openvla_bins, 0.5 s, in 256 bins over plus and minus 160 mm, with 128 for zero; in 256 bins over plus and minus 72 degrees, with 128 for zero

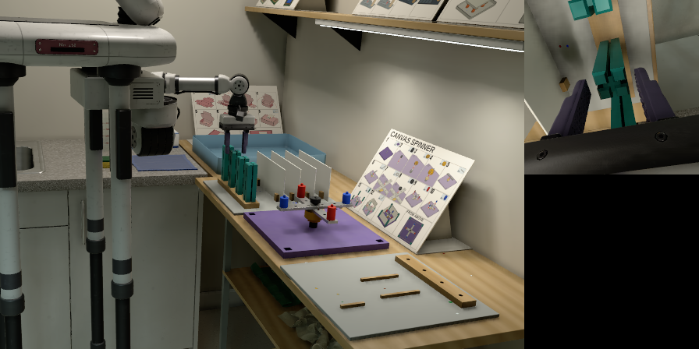R -90 -83 2100, -6 96 27, -93 4 -36, 48. Base. Camera 644, 6 -96 -27

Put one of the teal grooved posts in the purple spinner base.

127 146 133 128 128 128 10 128 128 128
